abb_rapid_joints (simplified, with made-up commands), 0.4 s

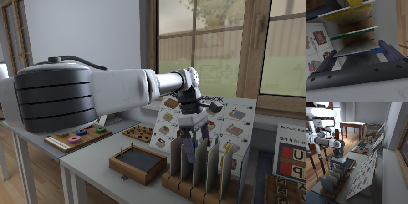R joints 85 97 -90 92 -98 91 -85, 673 -399 137, 2 -26 -97, -100 -5 0, 110. Torso joints 605. Base. Camera 222 -593 392, 74 64 -21, 65 -76 -1
MoveAbsJ [84.6,97.3,-90.1,92.0,-97.6,90.6,-85.3], v10, fine, tool0;
g_MoveTo 110.0;
Set_torso [604.9];
Set_base [0.0,0.0,0.0];

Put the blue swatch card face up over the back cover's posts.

MoveAbsJ [84.6,96.4,-91.1,92.2,-98.4,89.7,-84.9], v40, fine, tool0;
g_MoveTo 102.0;
